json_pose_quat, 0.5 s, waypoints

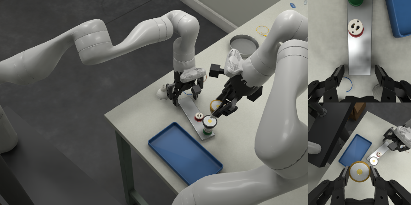R 482 -267 255, -23 33 -92, 91 42 -7, 48. L 589 -81 25, -9 -19 -98, -91 42 0, 72. Camera -112 -525 1073, 46 39 -79, 65 -76 0
{"right": {"position": [0.482, -0.267, 0.255], "rotation": [0.189, -0.535, -0.820, -0.078], "gripper": 0.048}, "left": {"position": [0.589, -0.081, 0.025], "rotation": [0.089, 0.536, -0.838, 0.055], "gripper": 0.072}}

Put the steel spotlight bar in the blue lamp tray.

{"right": {"position": [0.481, -0.268, 0.255], "gripper": 0.038}, "left": {"rotation": [0.088, 0.537, -0.837, 0.057], "gripper": 0.043}}
